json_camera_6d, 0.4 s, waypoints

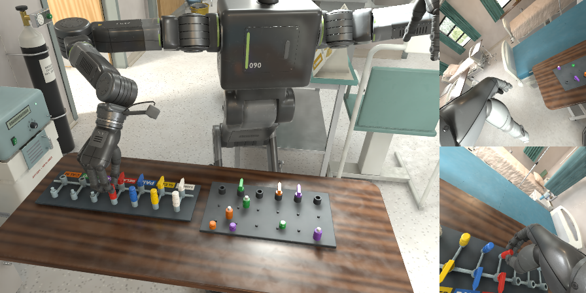R -256 91 810, 0 82 57, -36 53 -77, 6, tips 15 34 124, 24 55 125, 7 54 125, -10 43 56, -22 42 51. L 439 -220 753, 0 82 57, -9 -57 82, 96, tips 15 12 123, 21 -106 124, 4 -106 125, -13 -107 122, -28 -104 102. Base. Camera 1476, 0 -82 -57
{"right": {"position": [-0.256, 0.091, 0.810], "rotation": [0.934, 0.206, -0.292, -0.357, 0.532, -0.768], "gripper": 0.006, "thumb": [0.015, 0.034, 0.124], "index": [0.024, 0.055, 0.125], "middle": [0.007, 0.054, 0.125], "ring": [-0.010, 0.043, 0.056], "little": [-0.022, 0.042, 0.051]}, "left": {"position": [0.439, -0.220, 0.753], "rotation": [-0.996, 0.052, -0.077, -0.093, -0.571, 0.815], "gripper": 0.096, "thumb": [0.015, 0.012, 0.123], "index": [0.021, -0.106, 0.124], "middle": [0.004, -0.106, 0.125], "ring": [-0.013, -0.107, 0.122], "little": [-0.028, -0.104, 0.102]}, "base": [0.000, 0.000, 0.000]}

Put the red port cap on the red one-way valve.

{"right": {"position": [-0.256, 0.091, 0.809], "rotation": [0.933, 0.207, -0.295, -0.360, 0.531, -0.767], "gripper": 0.010, "thumb": [0.015, 0.032, 0.124], "index": [0.024, 0.058, 0.126], "middle": [0.007, 0.057, 0.125], "ring": [-0.010, 0.043, 0.056], "little": [-0.021, 0.041, 0.051]}, "left": {"position": [0.440, -0.220, 0.753], "rotation": [-0.996, 0.052, -0.077, -0.093, -0.572, 0.815], "gripper": 0.096, "thumb": [0.015, 0.012, 0.123], "index": [0.021, -0.106, 0.124], "middle": [0.004, -0.106, 0.125], "ring": [-0.013, -0.107, 0.122], "little": [-0.028, -0.104, 0.102]}, "base": [0.000, 0.000, 0.000]}
